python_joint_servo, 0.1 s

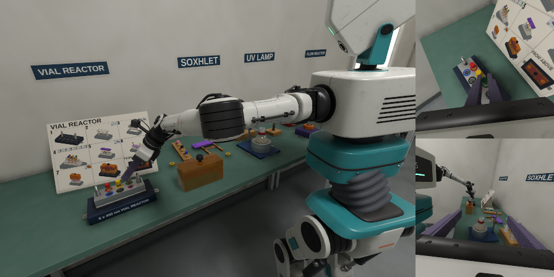R joints 34 38 -16 95 127 -80 117, 449 -102 1085, -8 99 -7, 100 8 2, 128. L joints 76 121 -94 100 -129 55 76, 206 810 928, 13 66 -74, 98 -20 -1, 16. Torso joints 351. Base. Camera -448 614 1331, 90 -17 -41, -20 -98 -5
right.servo_j([0.591, 0.665, -0.280, 1.661, 2.212, -1.397, 2.036])
right.gripper.move(0.128)
left.servo_j([1.331, 2.111, -1.649, 1.752, -2.250, 0.966, 1.334])
left.gripper.move(0.016)
torso.move(0.351)
base.move(0.000, 0.000, 0.000)

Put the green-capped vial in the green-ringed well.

left.servo_j([1.330, 2.102, -1.678, 1.746, -2.269, 0.946, 1.359])
left.gripper.move(0.011)
